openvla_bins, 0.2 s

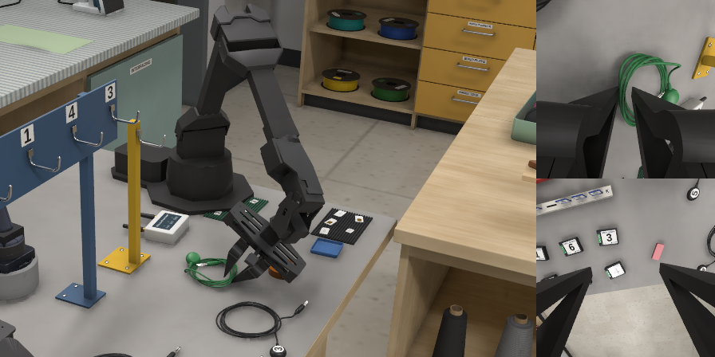R -296 247 813, -6 92 39, 52 -30 80, 66. L -59 158 1484, -57 61 54, -73 -69 1, 12. Camera 782, 6 -91 -42

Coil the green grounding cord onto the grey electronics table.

128 128 128 128 128 128 255 127 127 128 129 128 130 74
